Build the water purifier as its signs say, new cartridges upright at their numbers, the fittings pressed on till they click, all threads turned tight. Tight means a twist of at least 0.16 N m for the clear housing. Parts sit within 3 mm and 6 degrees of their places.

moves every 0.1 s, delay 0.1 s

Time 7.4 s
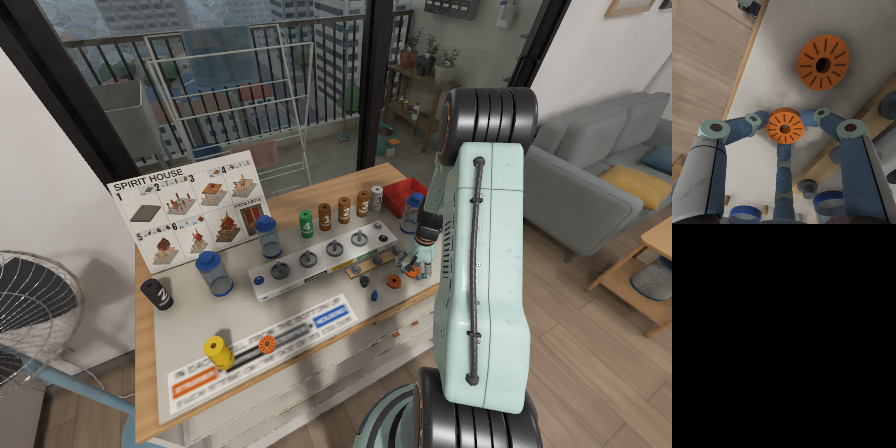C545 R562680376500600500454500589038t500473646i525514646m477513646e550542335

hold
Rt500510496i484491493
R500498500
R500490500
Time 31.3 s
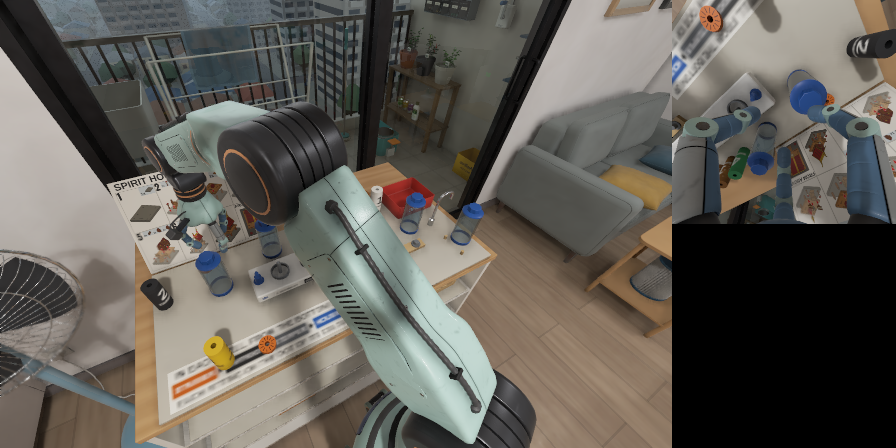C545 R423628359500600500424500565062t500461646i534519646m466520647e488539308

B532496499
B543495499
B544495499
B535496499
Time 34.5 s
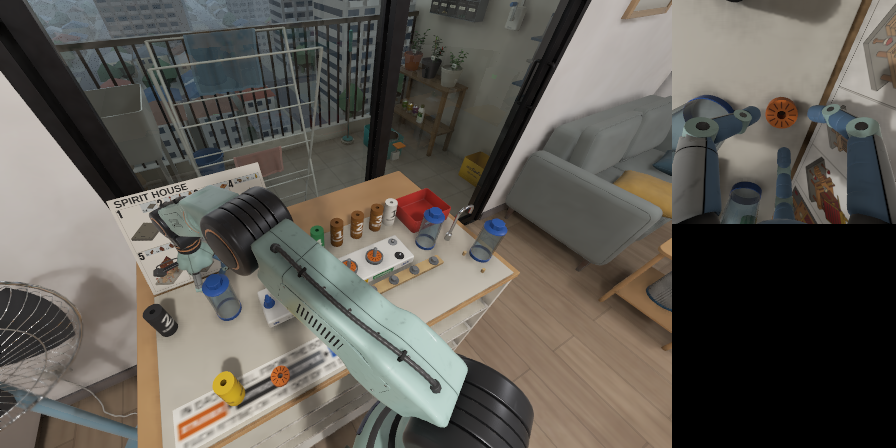C545 R405672359500600500478500598062t500461646i534519646m466520647e470572315

R501516496
R501518497
R500514499
R500508500
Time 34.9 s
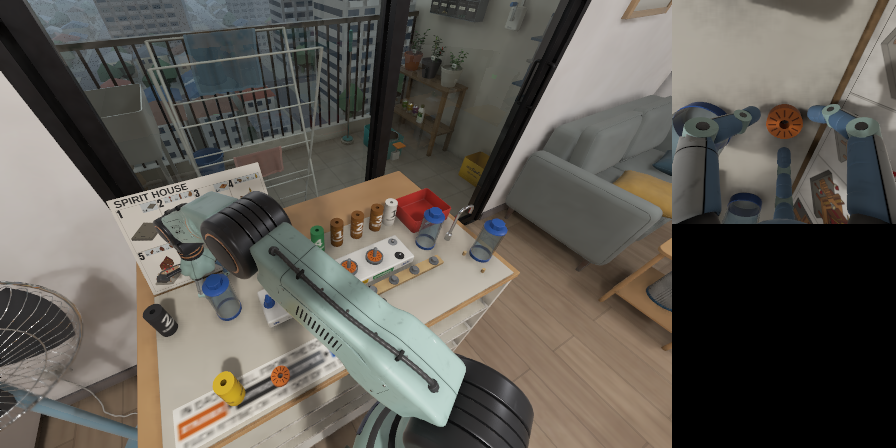C545 R405679358500600500478500598062t500461646i534519646m466520647e469575315

hold
R500500500
hold
Rt500505500i495498500m506497499
Rt500511500i490495500m511494499
Rt500511501i490495500m511494500
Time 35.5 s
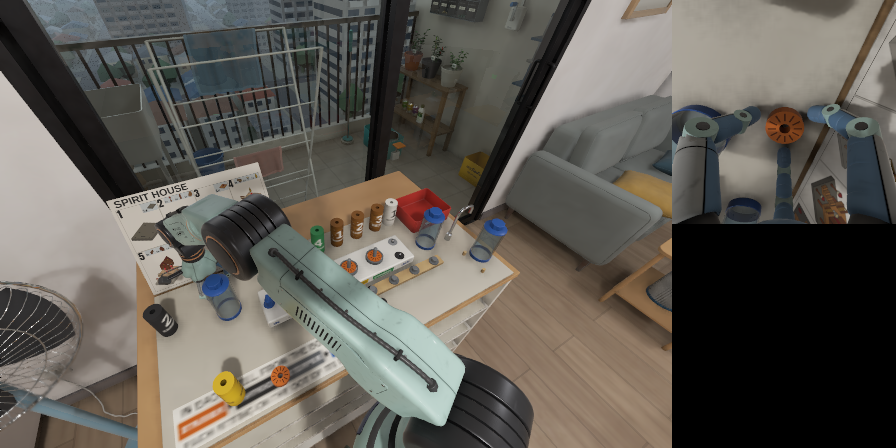C545 R405679358500600500478500598057t500464646i532518646m468518647e469575315

Rt500511500i490494500m510494500
Rt500503499i496497499m504498499
Rt500507497i490494496m509494496
Rt500511495i484491493m515491493
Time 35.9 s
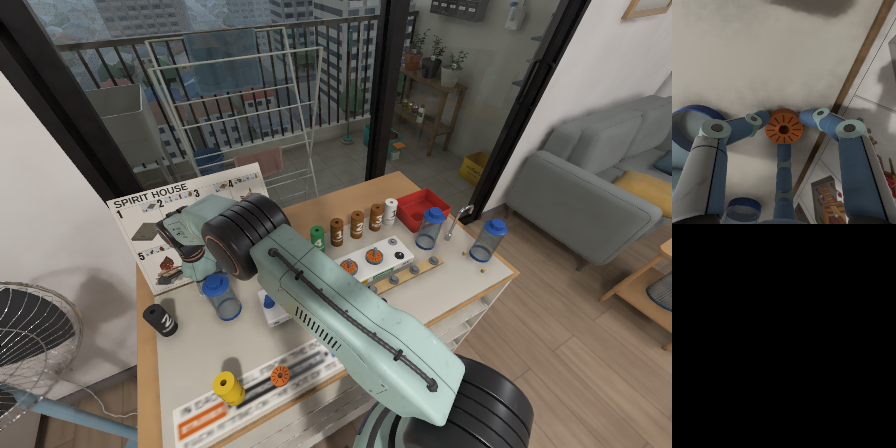C545 R405679358500600500478500598040t500473647i525514647m476514647e469575315

Rt500512495i484491493m515491493
hold
hold
R500497500
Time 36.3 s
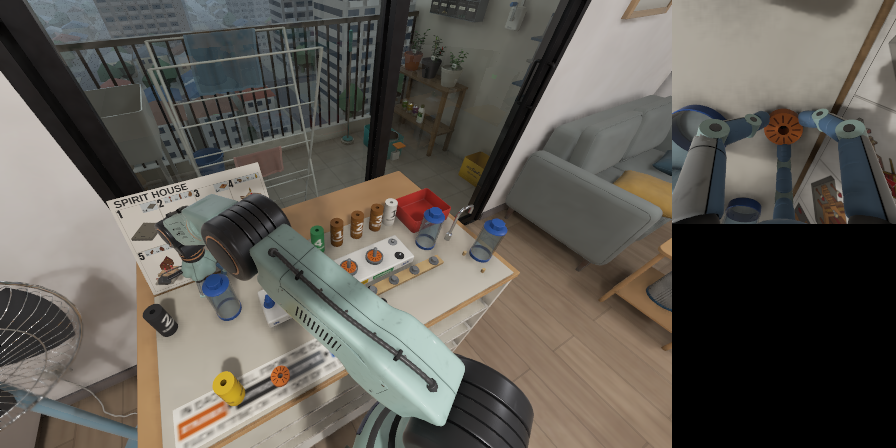C545 R405679358500600500478500598037t500473646i523514646m477513646e469575315

R500486500
R500474500
R500467500
R500464500
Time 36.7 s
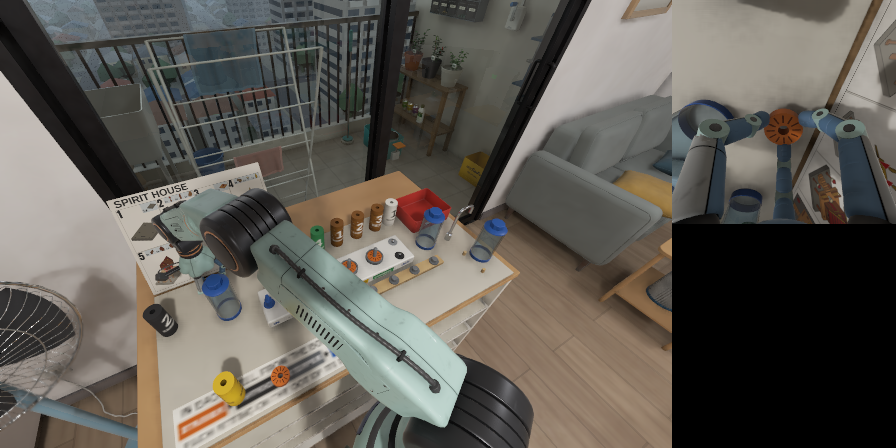C545 R405672358500600500478500598037t500473646i523514646m477513646e471569314

R500462500
R500462499
R500463499
R501464500
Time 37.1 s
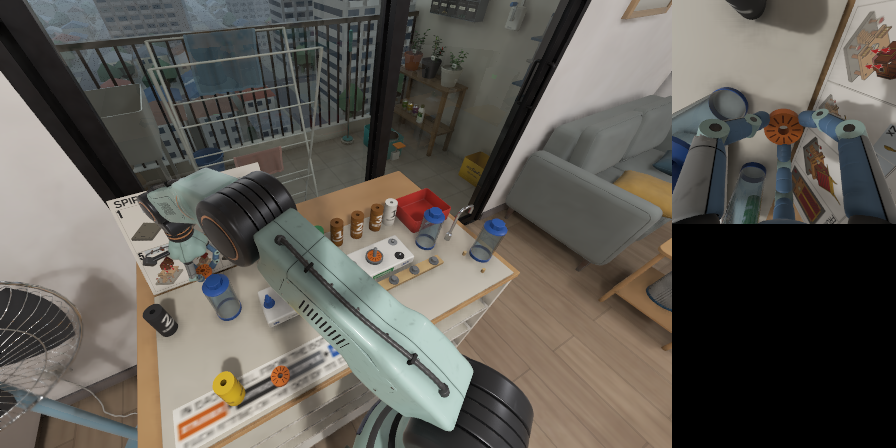C545 R405655357499600500478500598037t500473646i523514646m477513646e473561312

R509466502
R520471503
R533477504
R544483504
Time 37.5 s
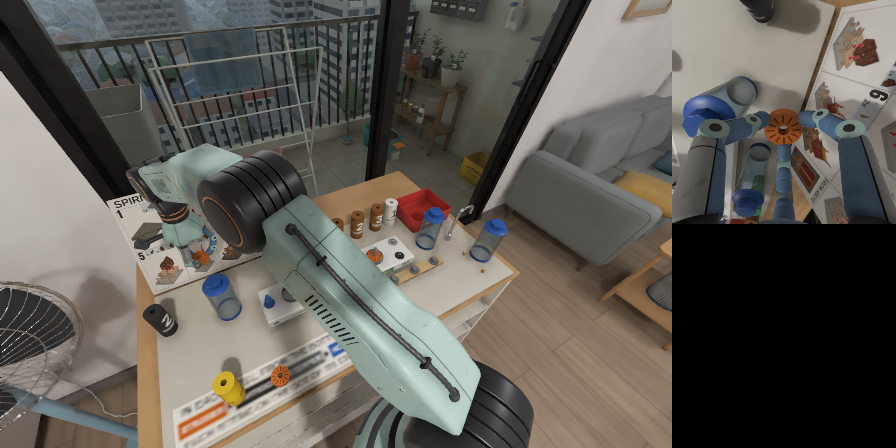C545 R411641358499600500478500598037t500473646i523514646m477513646e480549311

R552492502
R556500500
R557506496500500499500
R557511490
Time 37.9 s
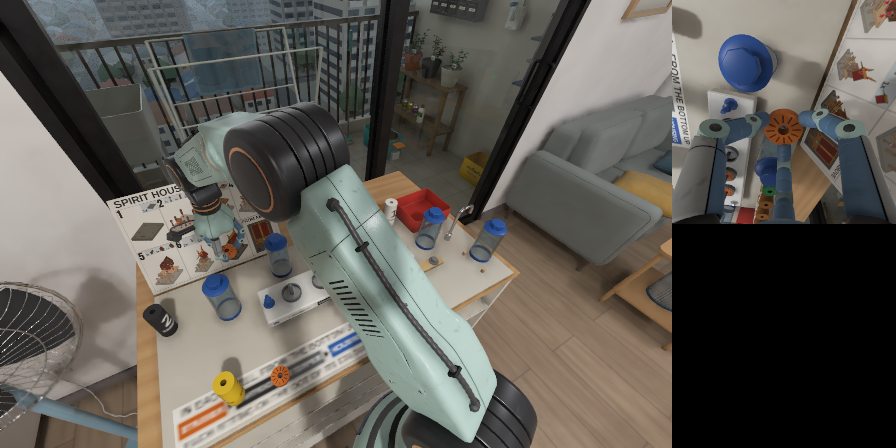C545 R434639360499600500478500598037t500473646i523514646m477513646e494535308

R556514485
R553516482
R547518481
R538518482
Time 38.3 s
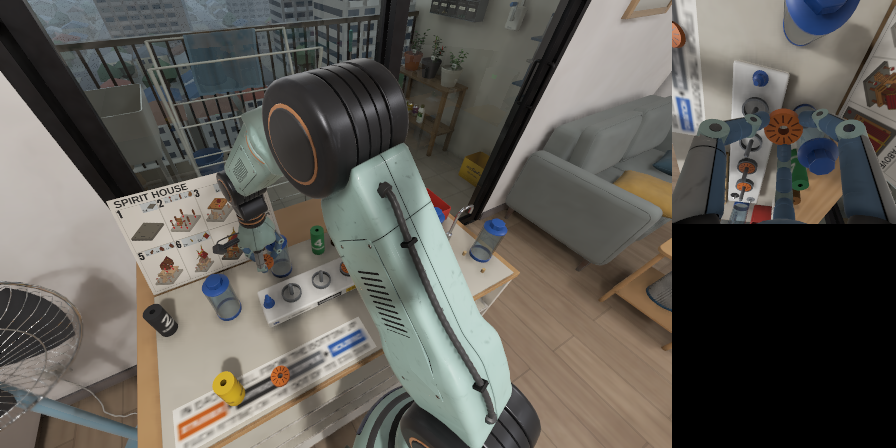C545 R458646353499600500478500598037t500473646i523514646m477513646e505526305

R526517487
R515515492
R507512496
R503510499
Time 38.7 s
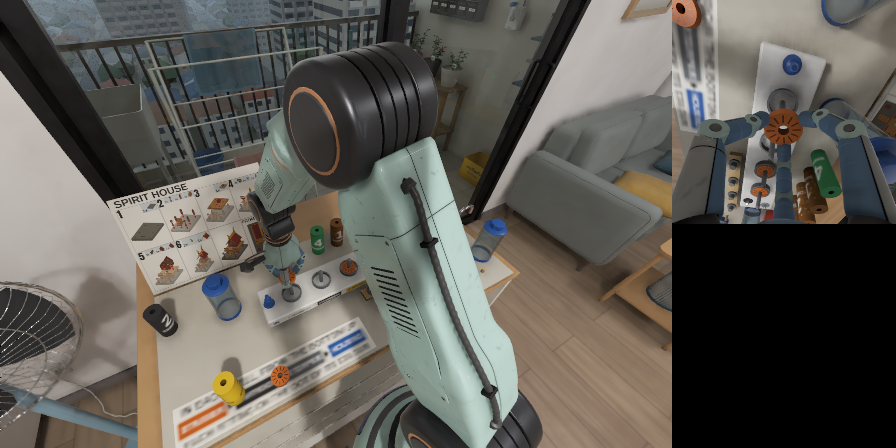C545 R469653349500600500478500598037t500473646i523514646m477513646e506525305

hold
Rt500511496i485490493
R499500500
hold
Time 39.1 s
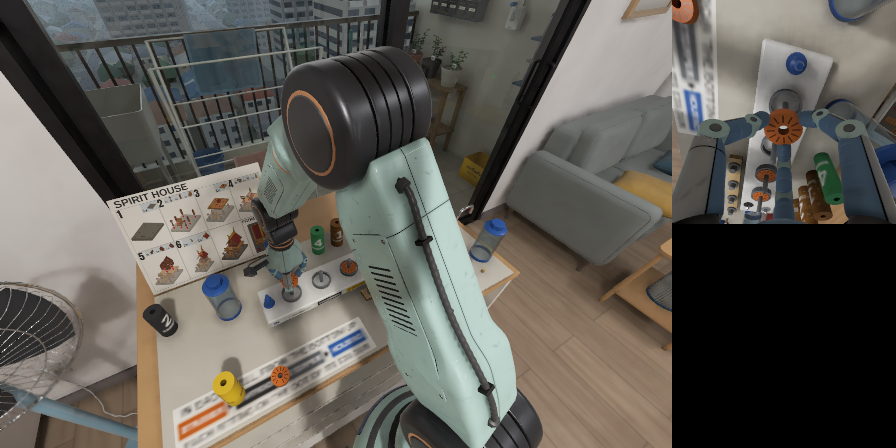C545 R469655349500600500478500598037t500473646i524513646m477513646e506526306

R500501500
R500504501
R499508502
R499512502
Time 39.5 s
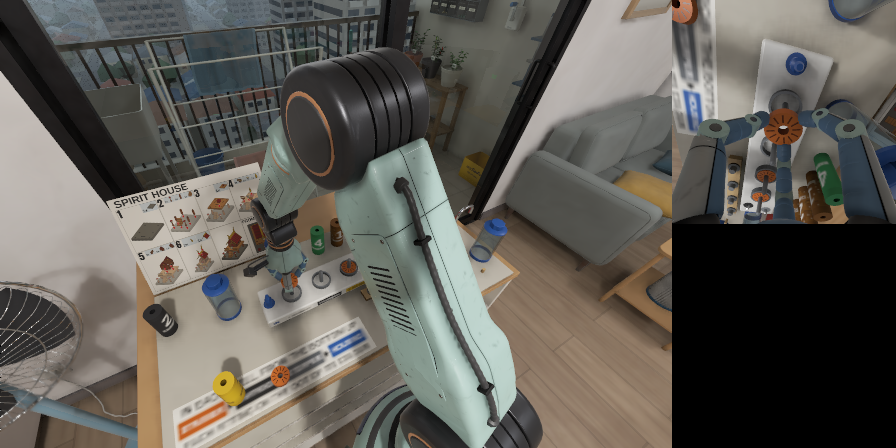C545 R469656349500600500478500598037t500473646i524513646m477513646e505527307

R500515501
R500518500
R500519500
R500517500
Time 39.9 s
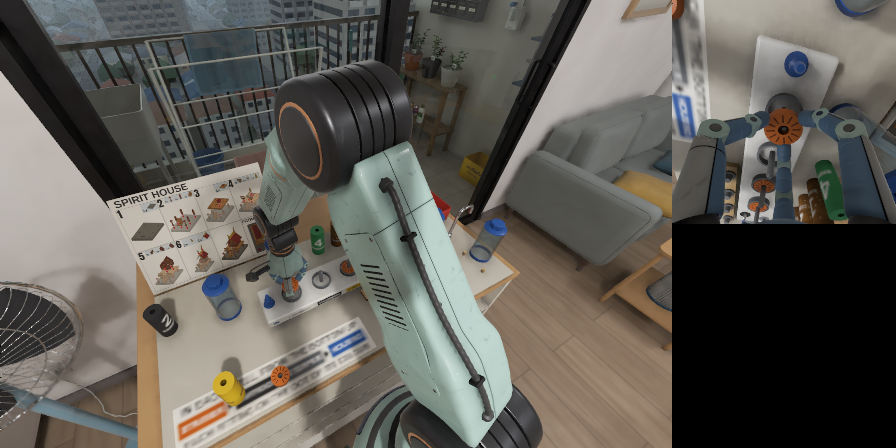C545 R468662349500600500478500598037t500473646i524513646m477513646e503530310

R500513500m513490494
R500508499
hold
hold
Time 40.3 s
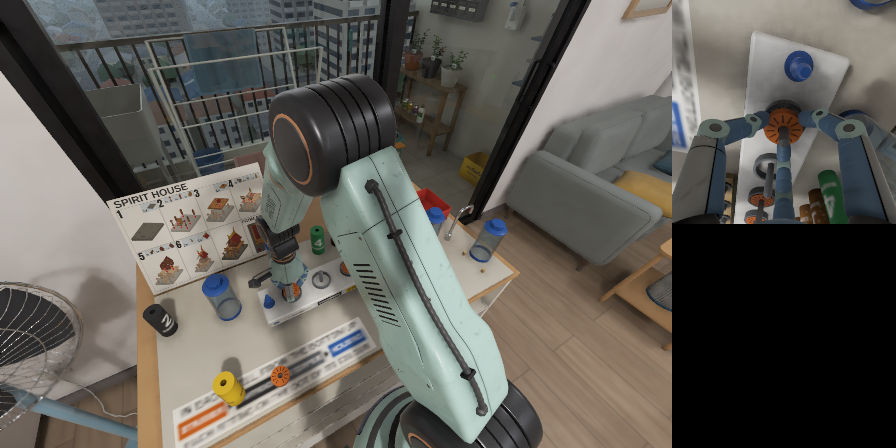C545 R468668349500600500478500598037t500473646i523513646m477513646e500533312

R500499500t500508497i489493495m511493495
R500498500t500503499i496497499m504498499
R500498500t500499500i501500500m499500500
R500496500t500497500i503502500m497502500
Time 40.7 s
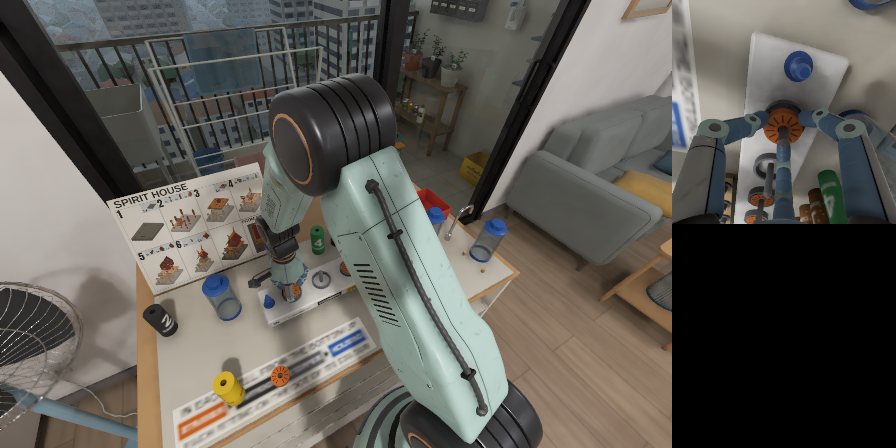C545 R468667349500600500478500598040t500472646i524514646m476513646e501533312

R500486500t500495500i504502500m496502500
R500477498t500489500i509506500m490506500
R500475492t500491500i508505500m492505500
R499477485500499500500t500495500i505503500
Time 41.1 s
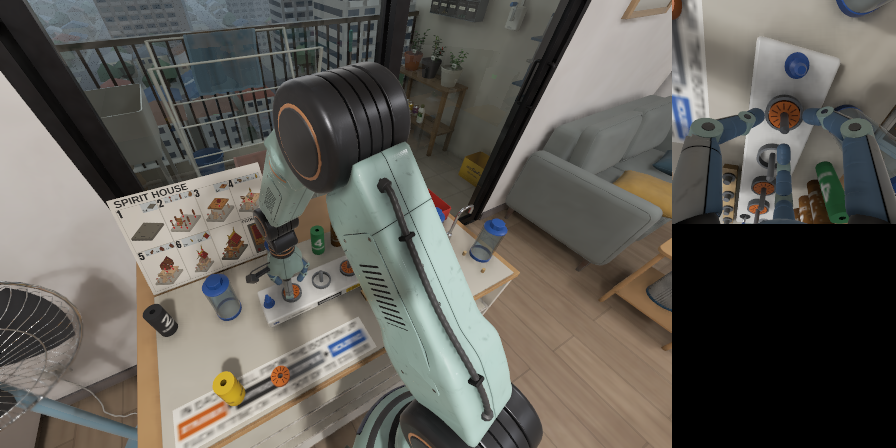C545 R468659348500600500478500598058t500462646i532518646m468518646e504528308

R498484475500498500500
R498492466500497500500
R498499459500497500500
R498505455499497500500
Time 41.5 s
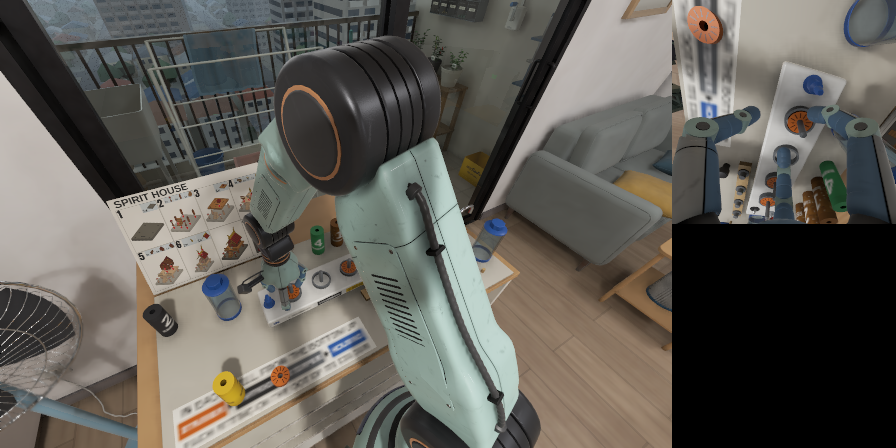C545 R468655334500600501475499597062t500461646i533519646m466519646e506522299

R497511454499497500500
R497514454500497500500
R497516454500497500500
R498517455499497500500
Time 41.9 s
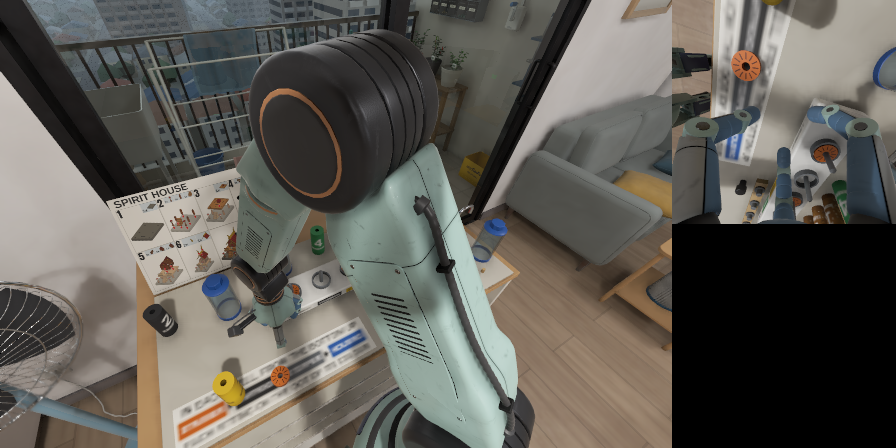C545 R467661314500600501470499595062t500461646i533519646m466519646e502521292

R499517460499497500500
R499517468499497500500
R499517477
R499515486
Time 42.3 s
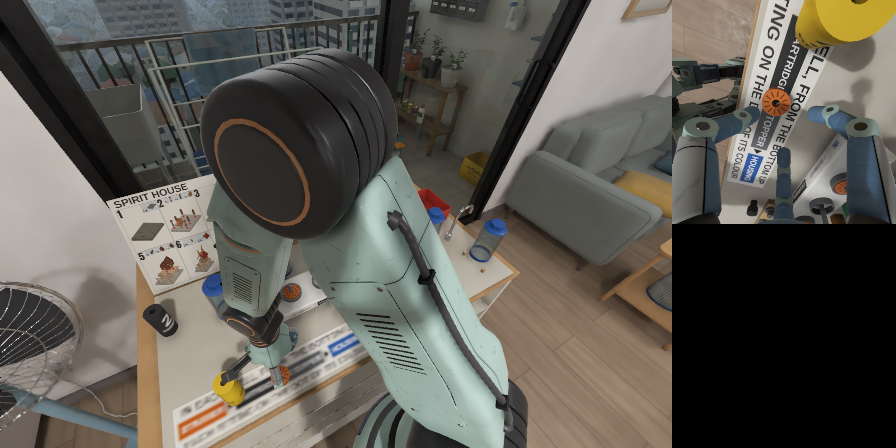C545 R467668299500600500466500594062t500461646i533519646m466519646e495524289

R499512493
R500509498
hold
R500501500
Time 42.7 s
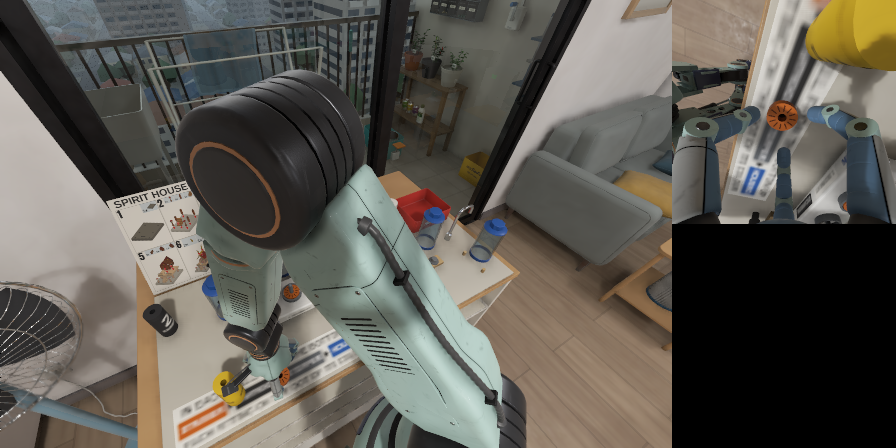C545 R467672297500600500466500594062t500461646i533519646m466519646e492526290

hold
hold
R502508500
R504516500
R503518500
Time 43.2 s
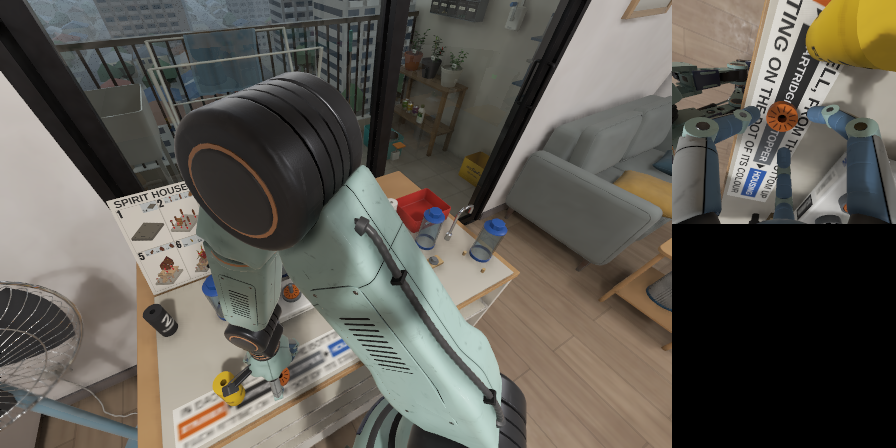C545 R467673297500600500466500594062t500461646i533519646m466519646e490527291

R501514500
R500508500
hold
hold
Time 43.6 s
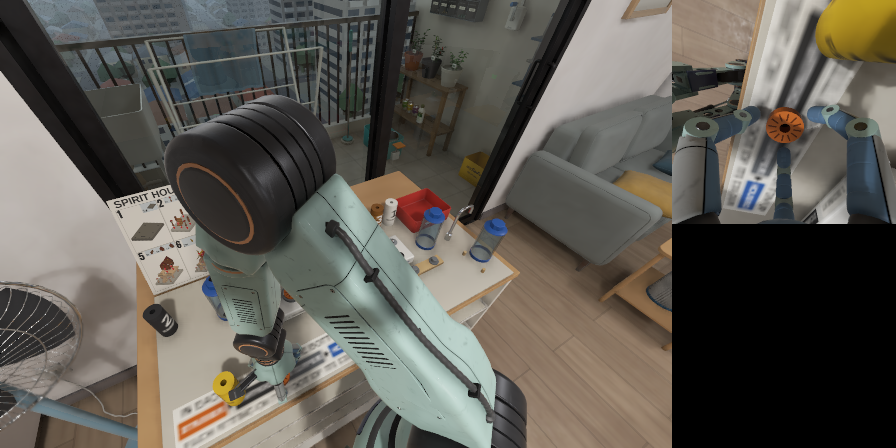C545 R468680297500600500466500594062t500461646i533519646m466519646e486532293

hold
Rt500511500i490494500m510495500
hold
Rt500511500i490494500m510494500
Rt500501500i498499500m501499500
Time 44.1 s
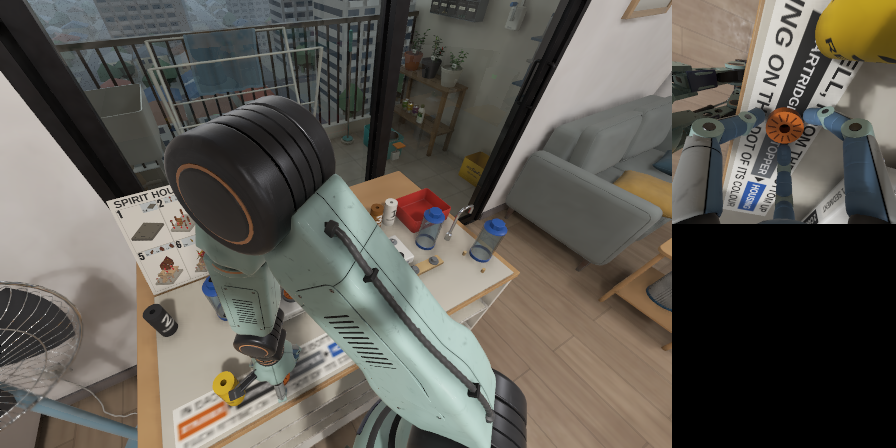C545 R468679297500600500466500594043t500471646i526515647m474515646e486532293

Rt500505499i493496498m506496498
Rt500510496i488493494m512493495
Rt500513495i484491492m516491493
Ri485492493
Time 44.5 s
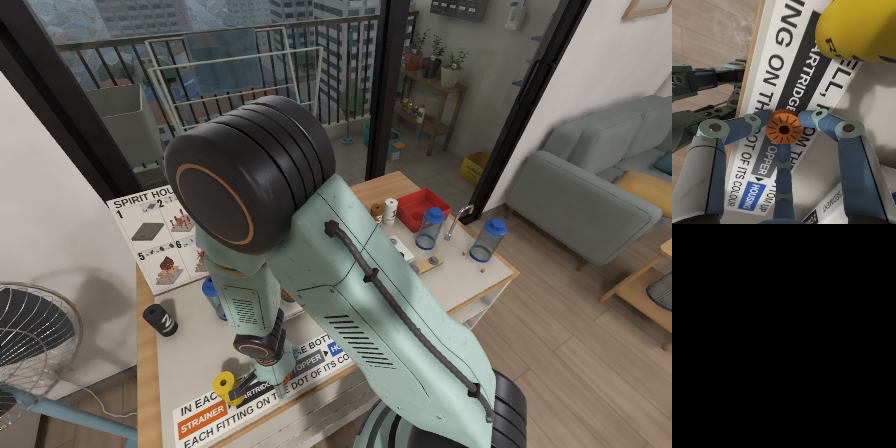C545 R468679297500600500466500594038t500473646i523513646m476514646e486532293

hold
hold
R500495500
R500488500
R502482504
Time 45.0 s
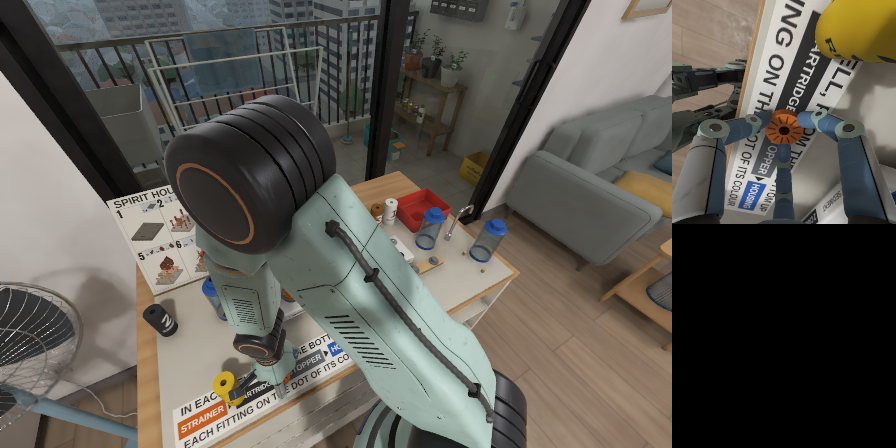C545 R468678297500600500466500594037t500474646i522513645m476514646e488530292

R505479513
R509478525
R513477537
R516477546
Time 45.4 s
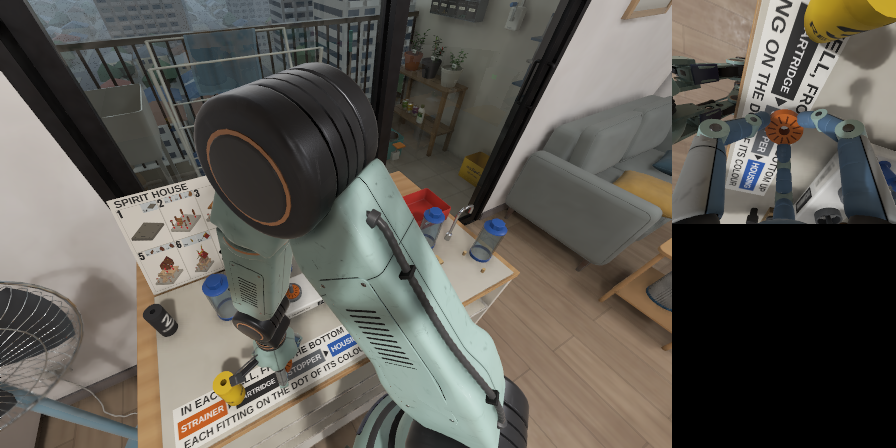C545 R471669305500600500466500594037t500474646i522513645m476514646e499523294

R519477553
R521478556
R521480556
R520483556
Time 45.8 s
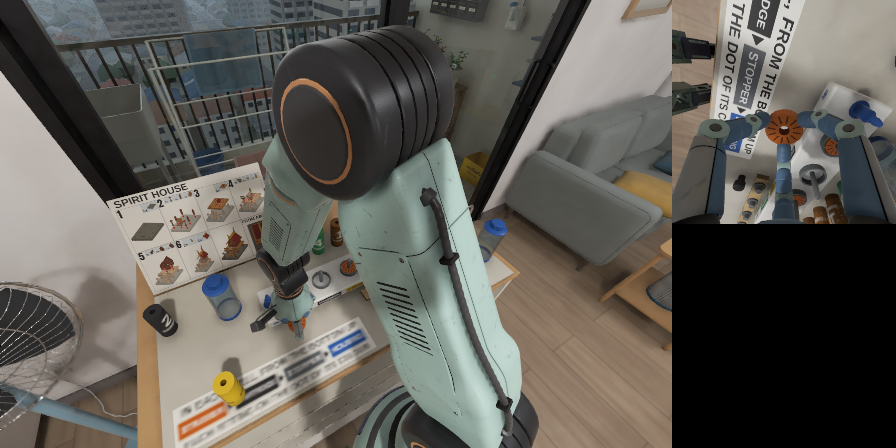C545 R478659328499600499467501594037t500474646i522513645m476514646e510520299

R520486557
R519490553
R517494545502499499500i486494494
R512499533
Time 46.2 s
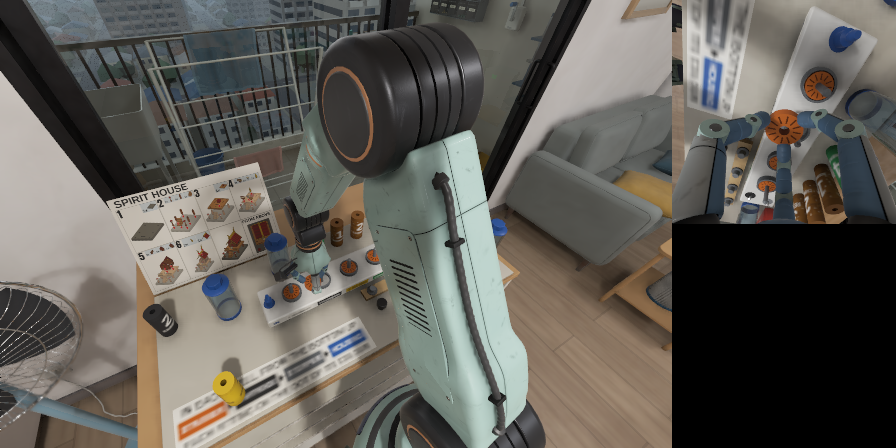C545 R486653352499600499466501594037t500474646i522513645m476514646e515523307

R508503522
R504505513
R502505505
R500503500
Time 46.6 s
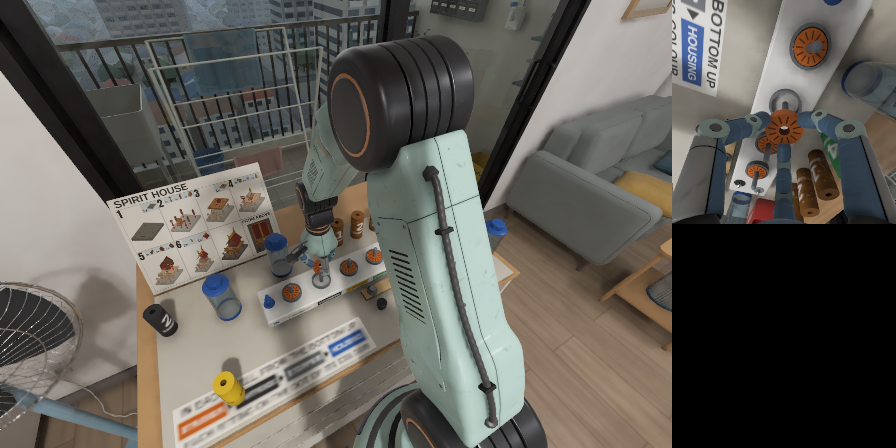C545 R489654360500600500466500594037t500474646i522513645m476514646e515525311

R500501499
hold
hold
R499504499
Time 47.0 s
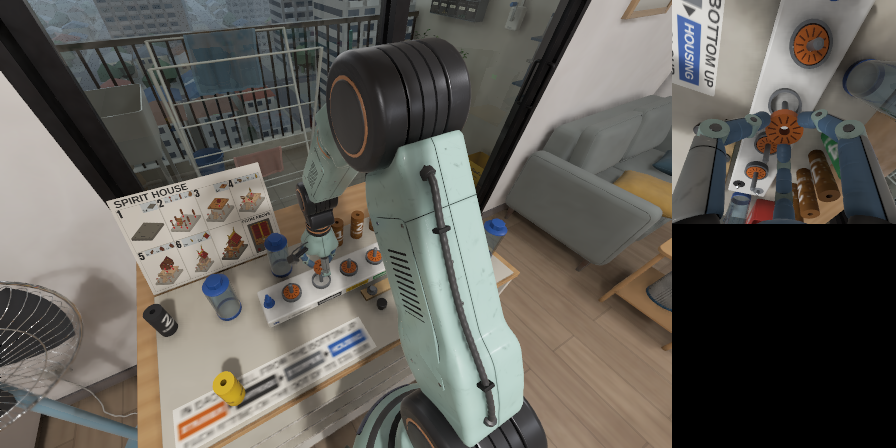C545 R490655360500600500466500594037t500474646i522513645m476514646e515525311

R498508498
R499512498
R500515499
R500518500
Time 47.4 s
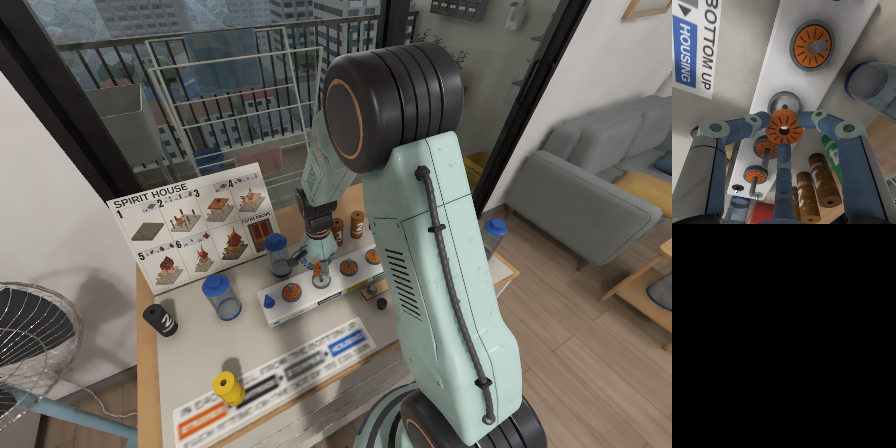C545 R489659360500600500466500594037t500474646i522513645m476514646e513527313

R500519500
R500518499
R500514499
R500508499
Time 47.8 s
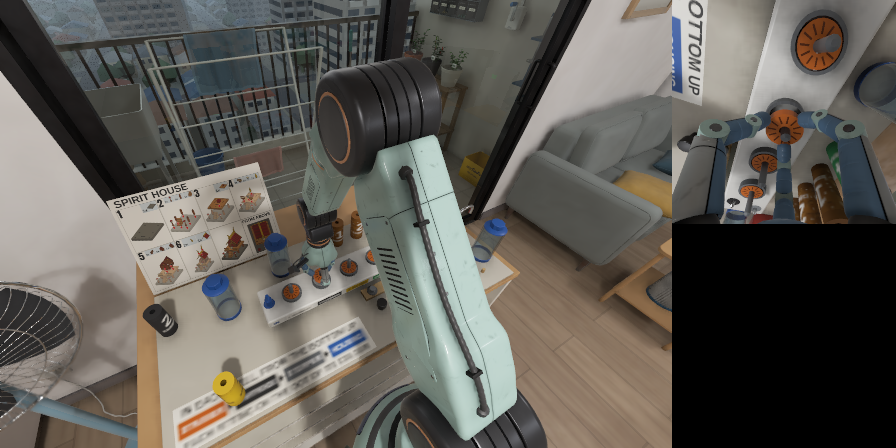C545 R489666360500600500466500594037t500474645i522513645m476514646e511532317

hold
hold
Rm516491493
Rt500507497i490494496m513493495
Rt500502499i496498499m504498499
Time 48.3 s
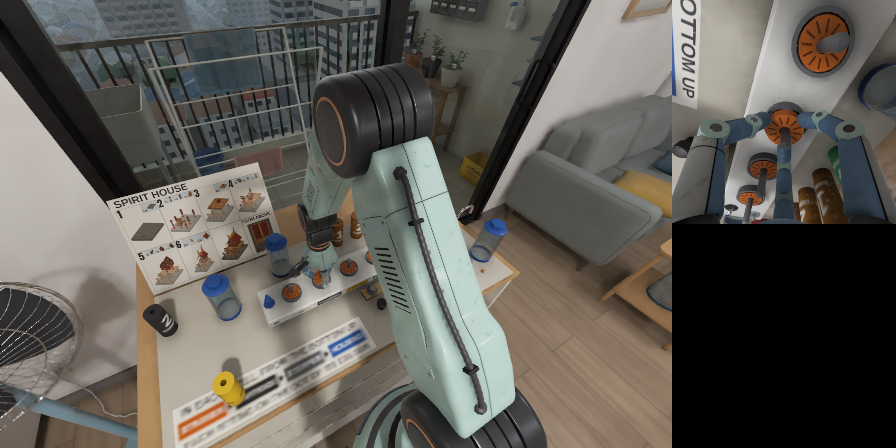C545 R489668360500600500466500594037t500474645i522514645m476514646e511532318

R500499500t500499500i501501500m499500500
R500498500t500497500i502502500m497501500
R500495500t500495500i504502500m496502500
R500486500t500489501i510505500m491505500
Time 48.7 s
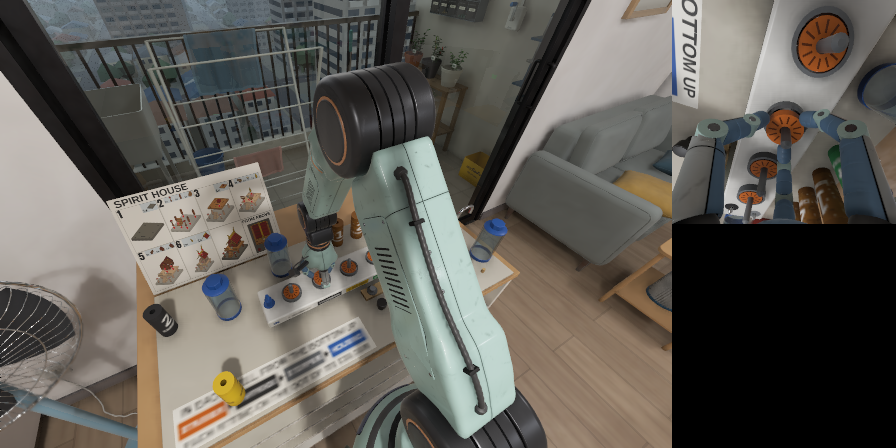C545 R489667360500600500466500594044t500471645i525515646m473516646e511531317

R499476499m493504500
R492471497
R483470495
R471472492t500499500
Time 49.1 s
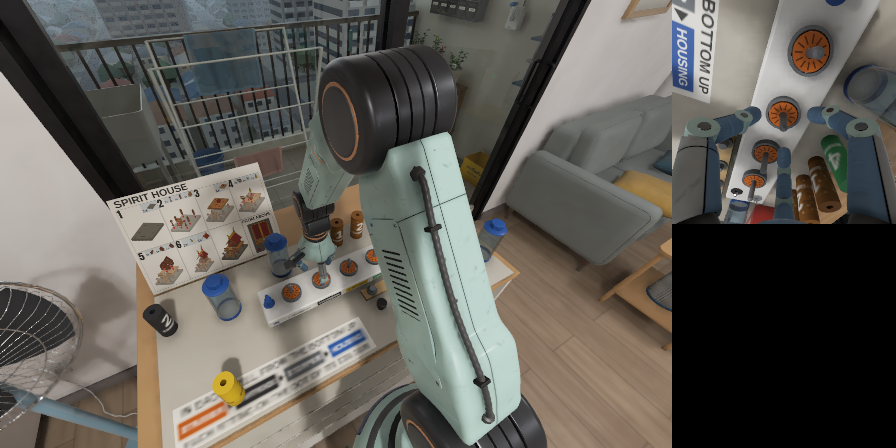C545 R485655358500600501466499594061t500462646i533520646m466520646e513525310

R461474489
R453477486
R449478485
R448480485
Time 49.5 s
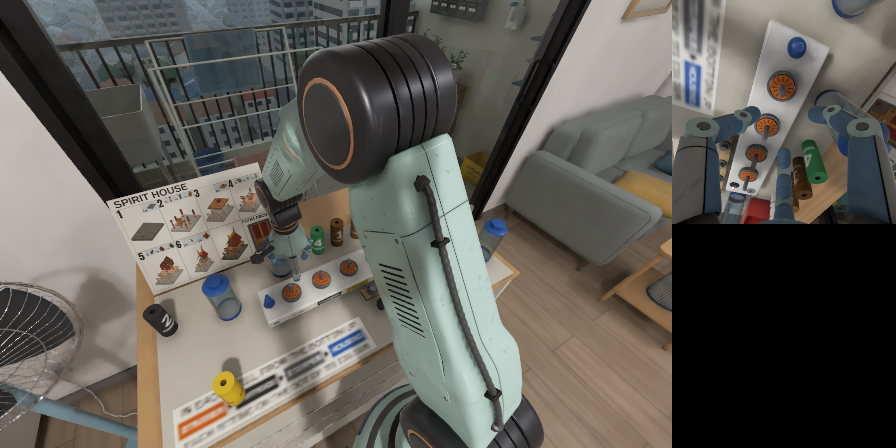C545 R466644352501600501466499594062t500461646i534520646m466520646e508523303

R448482485
R448485485
R448487485499500501500
R448490485
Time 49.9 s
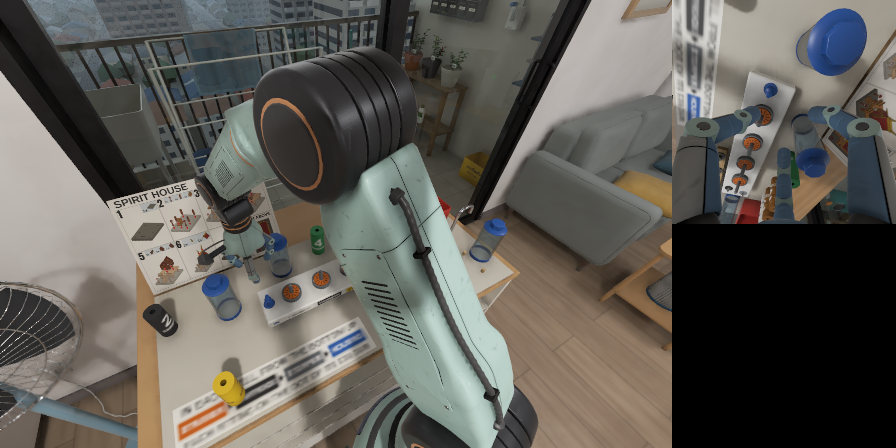C545 R443637345501600501466500594062t500461646i534520646m466520646e499526300

R448493485
R448497485
R448499485
R449503485
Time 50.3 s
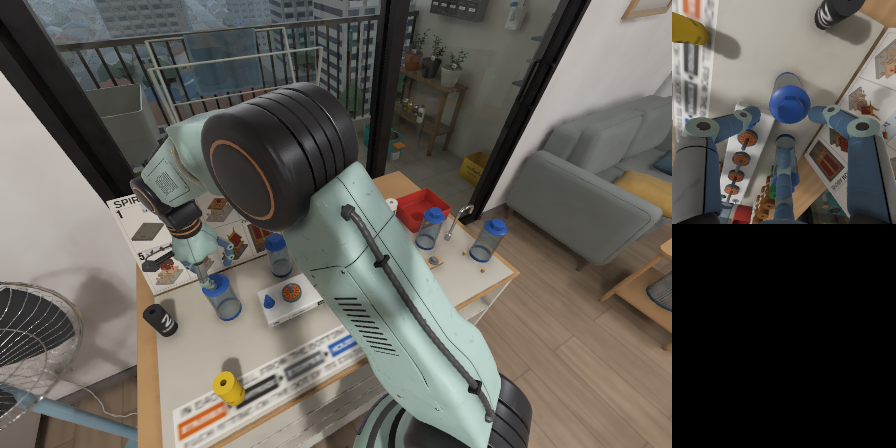C545 R423635339501600500466500594062t500461646i534520646m466520646e491531299

R448507485
R448511485
R450514485
R456517487
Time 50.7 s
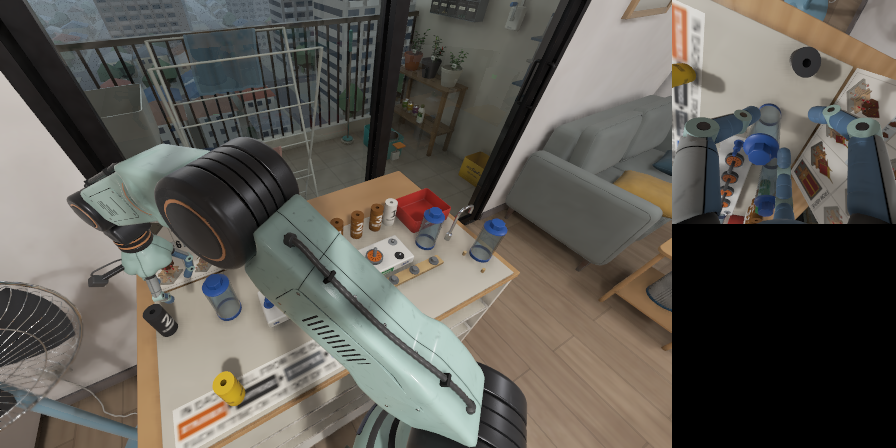C545 R398639330501600500466500594062t500461646i534520646m466520646e473548297

R464519490
R474519493
R484518496
R493514498
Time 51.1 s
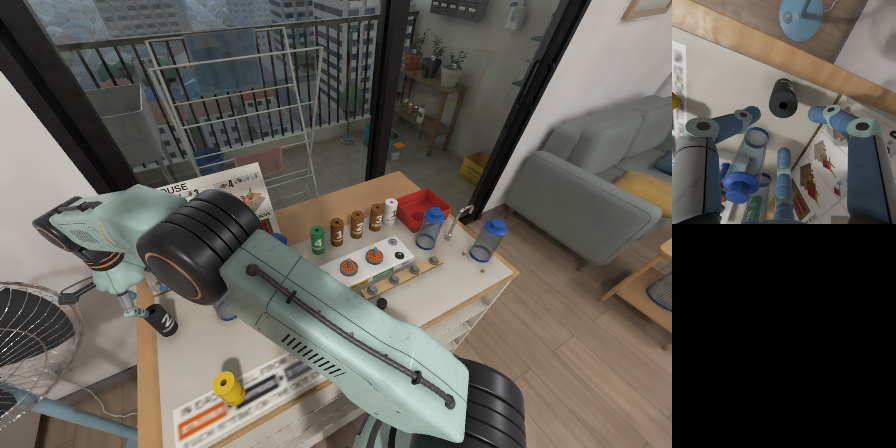C545 R386647327501600500466500594062t500461646i534520646m466520646e464561297

R499510499
R500506500
hold
hold
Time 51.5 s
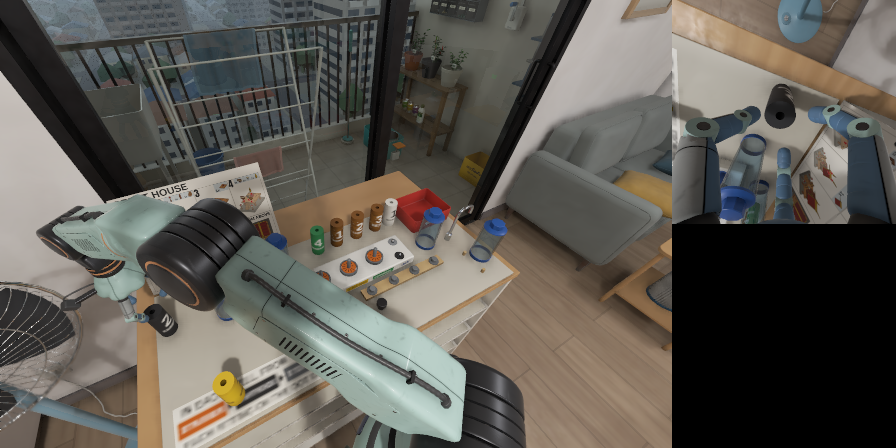C545 R386650326500600500466500594062t500461646i534520646m466520646e463563297

hold
R500507500
R500514499
R502520498
R504521497
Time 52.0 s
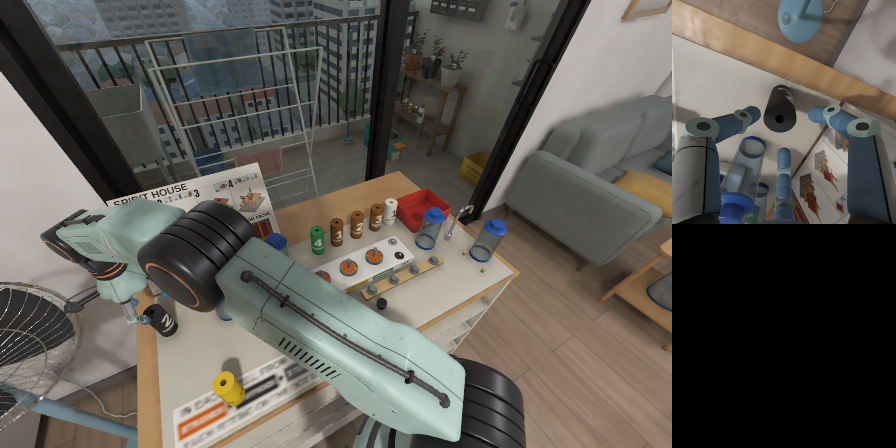C545 R386653326500600500466500594062t500461646i534520646m466520646e463564297

R503520498
R501516499
R500510500
hold
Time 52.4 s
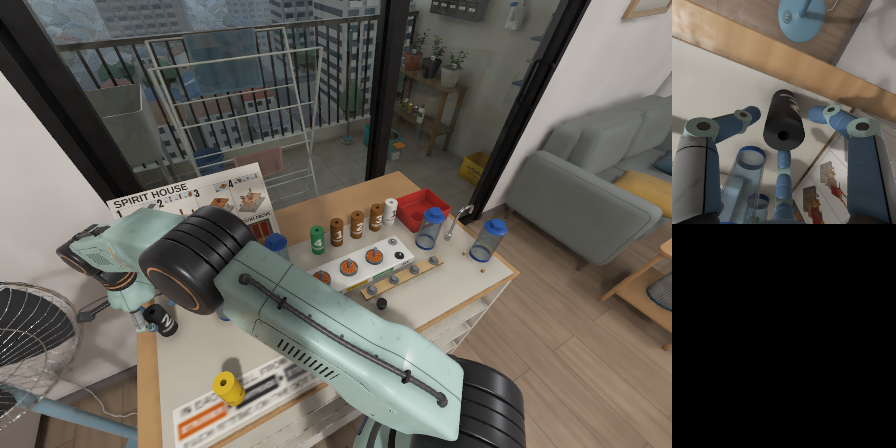C545 R387662325500600500466500594062t500461646i534520646m466520646e462566297

hold
hold
Rt500512500i491494500m510494500
hold
Rt500512500i491494500m510494500
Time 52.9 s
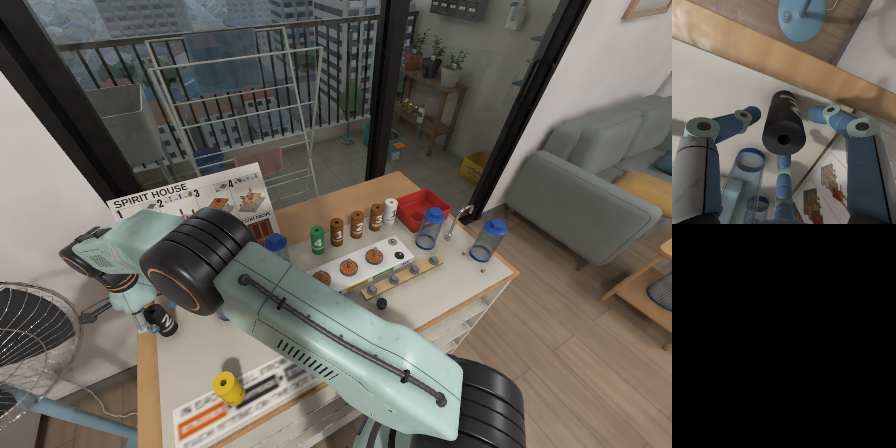C545 R387662326500600500466500594052t500468647i530517646m470517646e462566297

Rt500505500i491495500m509495500
Rt500499500i501501500m504498500
Rt500502500i499499500m501500500
Rt500509497i492495497m507496497
